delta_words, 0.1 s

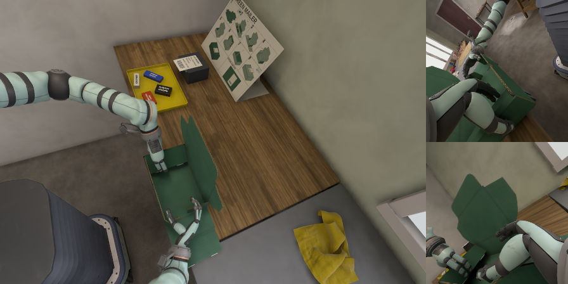R -2 703 182, -45 3 89, 89 -12 45, 68, tips 13 -1 104, 18 79 105, 3 79 105. L -89 733 345, 9 99 12, -43 -6 90, 50, tips 13 -8 105, 18 -71 105, 3 -71 105. Base. Camera 1557, 12 85 51, 99 -14 0

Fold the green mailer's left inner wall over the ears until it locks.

R down 4 tipaway 1t497500500i500500500m498500500 L left 1 down 8 away 2 tipnear 2 cw 1 tipleft 2 close 5t500496500i500500500m500504500 B500500500
